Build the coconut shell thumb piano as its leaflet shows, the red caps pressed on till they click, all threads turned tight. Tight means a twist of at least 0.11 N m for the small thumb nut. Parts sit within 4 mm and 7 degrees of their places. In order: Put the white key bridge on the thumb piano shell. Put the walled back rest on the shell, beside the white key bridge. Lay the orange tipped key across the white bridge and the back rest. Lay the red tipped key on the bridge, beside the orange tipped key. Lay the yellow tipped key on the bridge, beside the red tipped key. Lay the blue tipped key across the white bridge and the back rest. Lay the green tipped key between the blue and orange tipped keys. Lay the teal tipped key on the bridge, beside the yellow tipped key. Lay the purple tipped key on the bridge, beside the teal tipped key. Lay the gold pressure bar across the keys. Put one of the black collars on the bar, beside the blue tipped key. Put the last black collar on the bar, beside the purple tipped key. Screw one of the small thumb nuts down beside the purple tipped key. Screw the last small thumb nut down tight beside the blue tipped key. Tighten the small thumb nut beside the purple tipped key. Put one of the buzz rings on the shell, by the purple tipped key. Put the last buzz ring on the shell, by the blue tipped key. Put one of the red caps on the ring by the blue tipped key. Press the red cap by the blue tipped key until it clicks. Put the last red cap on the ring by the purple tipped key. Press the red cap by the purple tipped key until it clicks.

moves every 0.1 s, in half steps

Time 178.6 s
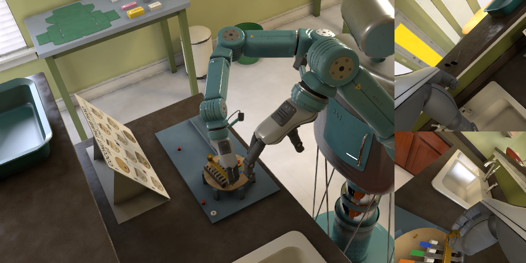C543 R494755467500600500513500401012t515532625i524559626m506559625e504691558 L518653389500600500590500544096t515512623i521394624m504394625e587658401

R498500499500558500500t502512497i498491497m500496499
R498500499500560500500t502515495i498490496m500495498e517420486
R499500502498560499500t502517495i498489496
R501502503500558500500t502518494m500494497e510464487
R500502500501558498500e497508497
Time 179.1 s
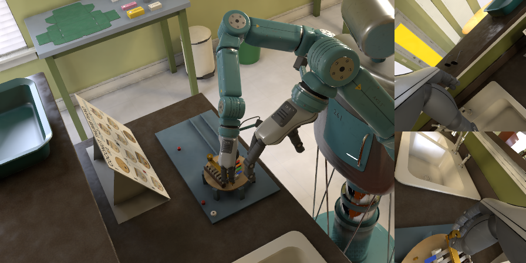C543 R494755467500600501462501408012t515532625i524559625m506559625e508675555 L518654389500600500590500544096t515512623i521394624m504394625e587658401

R500502500500560500500e489534499
R500500500500578500500e488540483
R498500499500602500500
R498500499500616500500e502508419
R498500499499620502500
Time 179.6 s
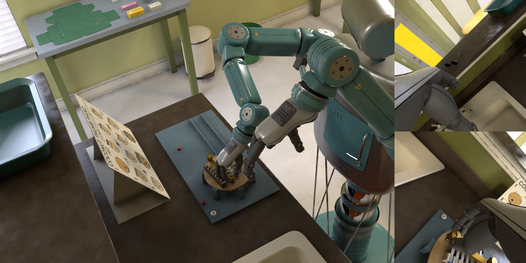C543 R494755468501600501406501466012t515532625i524559625m506559625e506681547 L518654389500600500590500544096t515512623i521394624m504394625e587658401

R498500499499622502500e518506394
R500500500499622502500
R500500500500622500500e528520403
R500500500500622500500e533520410
R500500500500622500500
